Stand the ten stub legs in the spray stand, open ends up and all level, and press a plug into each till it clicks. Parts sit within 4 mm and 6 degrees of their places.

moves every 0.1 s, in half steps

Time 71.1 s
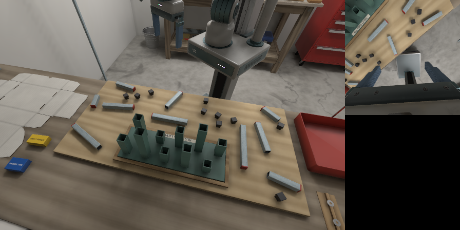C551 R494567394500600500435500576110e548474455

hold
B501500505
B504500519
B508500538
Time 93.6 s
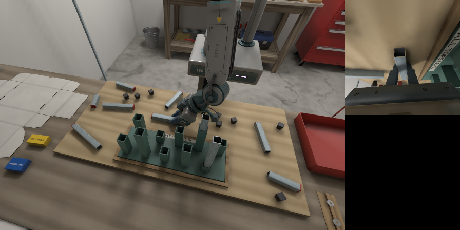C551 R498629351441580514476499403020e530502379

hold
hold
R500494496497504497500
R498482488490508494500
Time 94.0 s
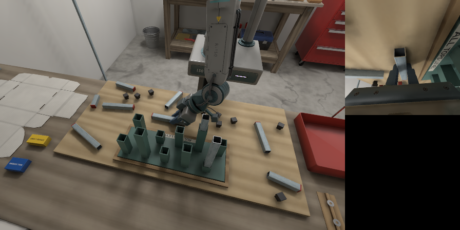C551 R498628351443581514474498404020e530501379

R496454474474520485500
R495428461460532477500
R492406451450542470500
R490398446444546468500
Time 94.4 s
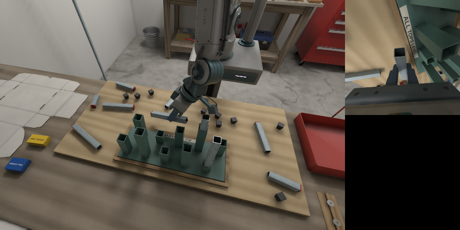C551 R497612342460592500449478417019e527491393

R490396442442548467500
R491400440442546467500
R491412440443546465500
R491428440441546464500
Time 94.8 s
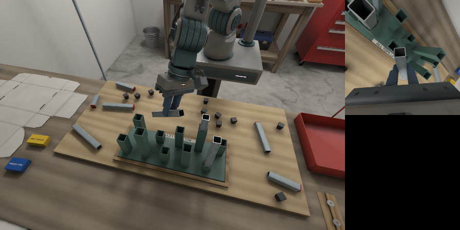C551 R496593330479593471419467452019e526482411

R491446440440546466500
R491458440442548467500
R491468440443548465500
R490480442443546465500
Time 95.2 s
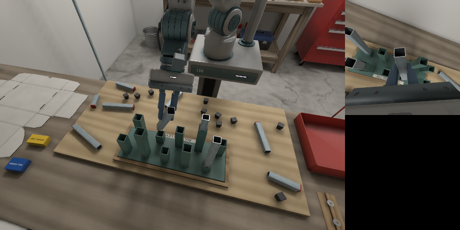C551 R494584317486579440402479495019e522482417

R490502446446544469500
R493522454453538474500
R498526469467526482500
R498518484481514488500
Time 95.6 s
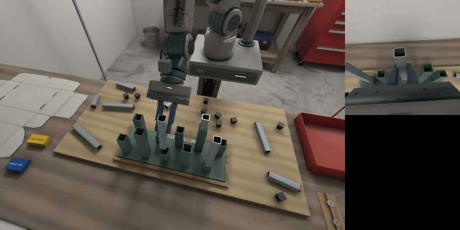C551 R492587309482562424402497521019e514486413

R500508494493506495500
R501504498498502499500
hold
hold
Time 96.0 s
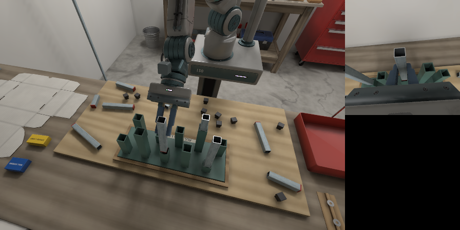C551 R492588308481560423403500524019e513487412

R500504500
R503510499
R503514499
R503516499
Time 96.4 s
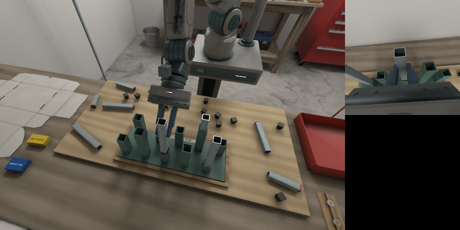C551 R492590308481560423403500524019e512488411

R500512500
hold
hold
hold
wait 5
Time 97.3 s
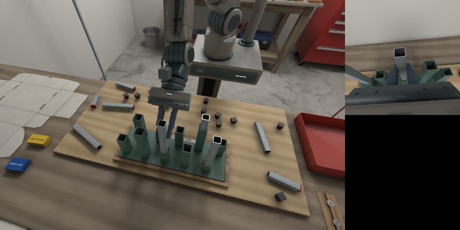C551 R492592308481560423403500524019e512489410

R499514502
R499526502
R500530500
R497524501500500500516
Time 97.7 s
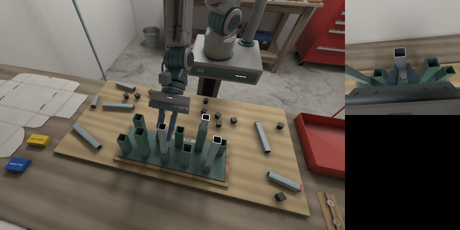C551 R492595308481560423403500524019e510491408

hold
R499506502
hold
R504498502
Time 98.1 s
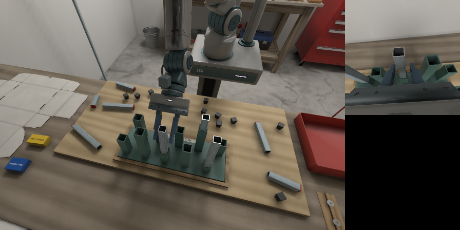C551 R492598308481560422403500524035e509492407

R505486513
R507476529501500498500
R503470540500504496500
R492468544498512488500
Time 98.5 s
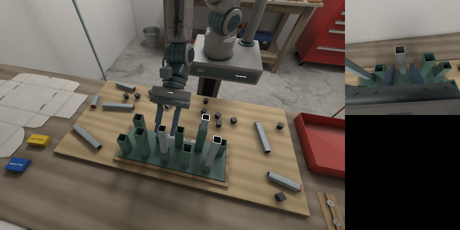C551 R493593313481561423403502525035e511488412

R468472550496526474500
R444478557495542461500
R425488564494556452500
R420496566493560445500
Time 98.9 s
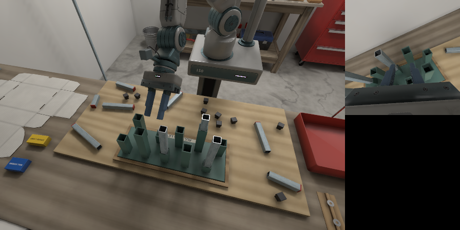C551 R485589323477563426413521545035e511485424

R417502567492562442500
R413508568494564443500
R416518566494562443500
R418530565493562445500
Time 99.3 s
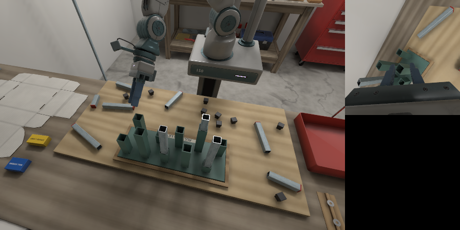C551 R465590338472572436465554576035e505486434

R415538568493562445500
R417542567494562443500
R417544567494562443500
R417546569494562443500
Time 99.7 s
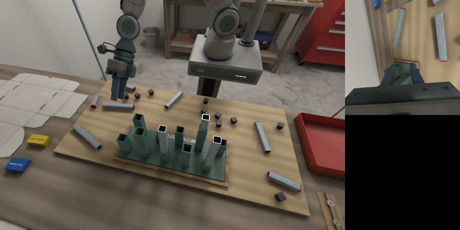C551 R447599353477580444525560576035e497491438

R417546567493562445500
R417544567493562445500
R417544567494562443500
R417544567494562443500
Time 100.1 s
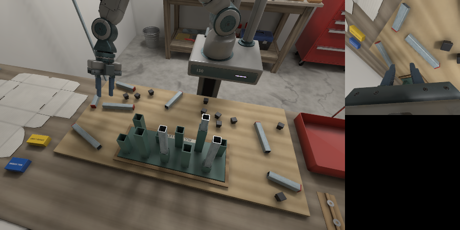C551 R432607365486584448572545553035e488499436

R418544565495562446500
R422542562494560448500
R437540552494548456500
R453536539496536468500e459554509
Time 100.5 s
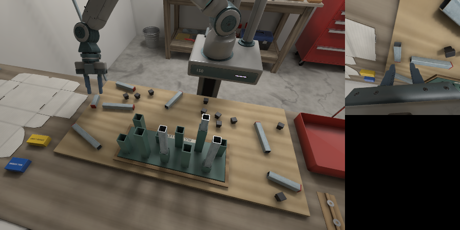C551 R413618379499585448599508511035e478512434

R474524521499520482500
R490514509499508493500
hold
hold
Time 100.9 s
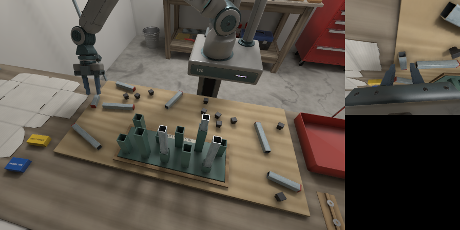C551 R410621382501585447600499501035e474517435

hold
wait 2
R503500499
hold
hold
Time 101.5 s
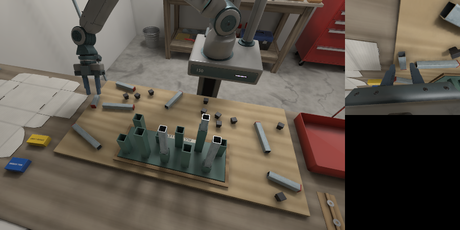C551 R410621382501585447600500501035e475517435

hold
R502524501
R502546501502502501500
R500544500
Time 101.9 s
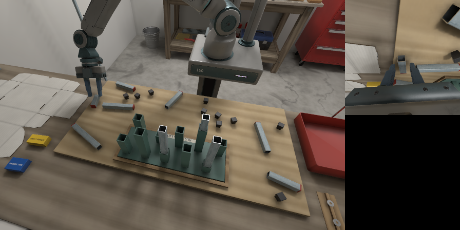C551 R410624382501585447600500501035e473519435

R500522500500500500464
R503506499
hold
R501500498
hold
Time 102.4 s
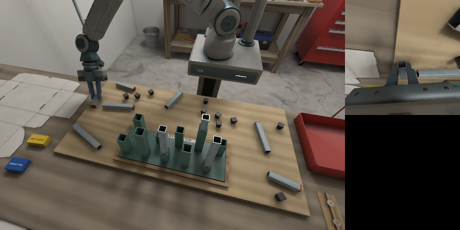C551 R410629382501585448600500501019e472521435

R501494498
R504482495501496503500
R513458484501486513500
R528436470504474526500
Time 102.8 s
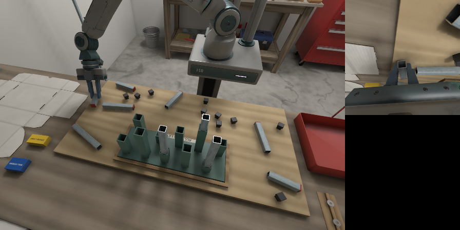C551 R411625380500585448600504505019e474517435

R544420453506460542500
R556412439506448552500
R562410431506442557500
R564408431507440560500
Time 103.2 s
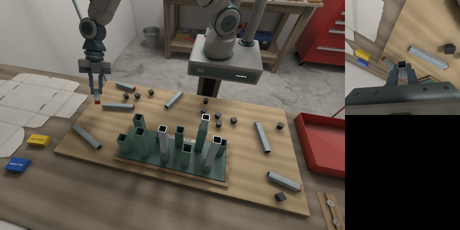C551 R422607369487585449585536539019e487500434

R564408429507440560500
R564408429507440560500
R563410429507440560500
R563412429507440560500
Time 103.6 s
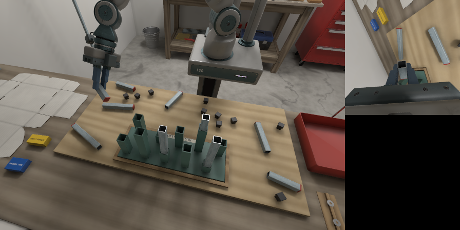C551 R436588354473579445538561569019e502488435

R562414431508440558500
R563420429508440558500
R563442429506440559500
R563466429506440559500
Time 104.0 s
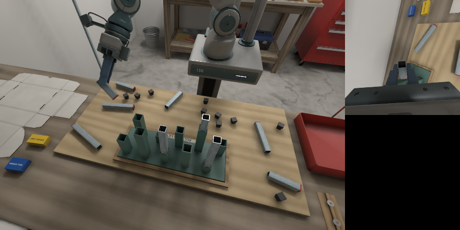C551 R448573341467570437485562577019e510483438

R563486429506440559500
R565494428507440560500
R568500427507440560500
R566504430508440558500
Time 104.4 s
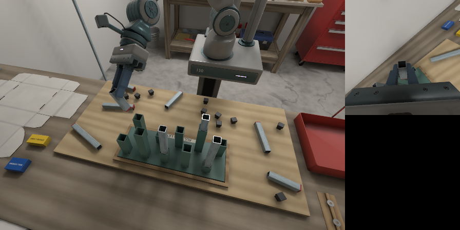C551 R463570324470558424425535557019e507485436

R560518434505444554500e480518461
R553532442506450548500e477522456
R539534460504466532500
R519524480501482518500
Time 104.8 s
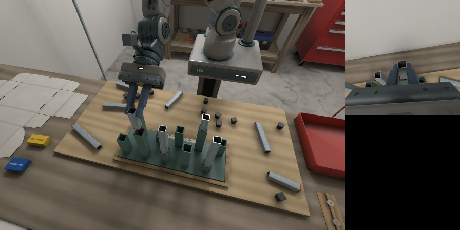C551 R474575313479553418404506528019e503489428

R507512494501492507500
R503504499501498503500
hold
hold
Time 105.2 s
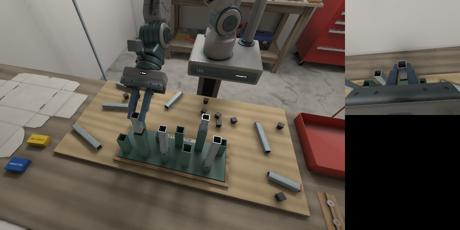C551 R476577312480552417403500523019e502490426

hold
hold
R498498499
R497498501
hold
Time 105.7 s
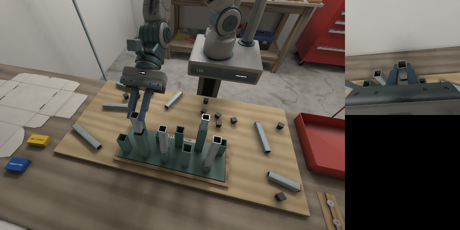C551 R475577312480552417403500524019e502490426

hold
hold
R501504498
R501508498
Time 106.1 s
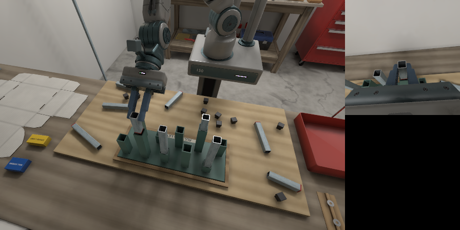C551 R475578312480552417403500524019e502490426

R501514498499500502500
R502516501
R502510501
hold
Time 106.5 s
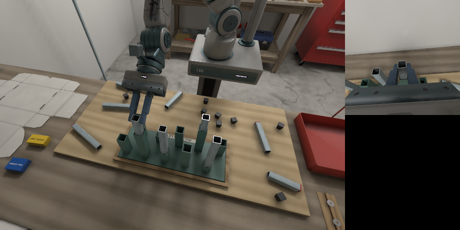C551 R475580312479552417403500524019e501491425

R500500500
hold
R500502500
R500514500
R500528500
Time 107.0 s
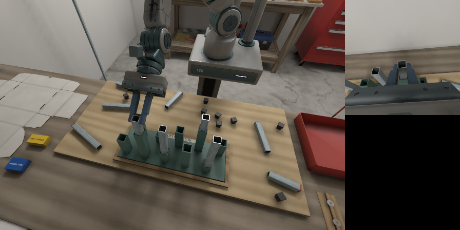C551 R475581312479552417403500524019e500491424

R500530500
R500524500500500500517
R500512500
hold
